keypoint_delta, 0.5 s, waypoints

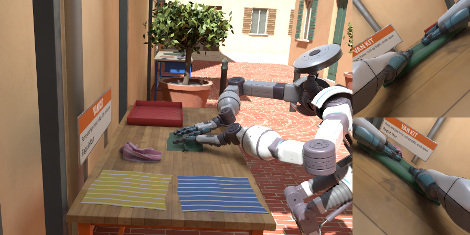R 132 658 1892, -38 92 -11, -89 -39 -22, 35, tips 73 128 91, 38 177 120, 6 189 126. L 129 657 1703, -38 92 12, 89 40 -24, 35, tips 72 -128 92, 38 -177 119, 6 -189 126. Base. Camera 1459, 1 26 97, 100 -4 0

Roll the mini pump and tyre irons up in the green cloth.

R499488499505502502496499500t498500501i500500500 L499487501497499500504503498t500500500i500501501m500500500 B500500500
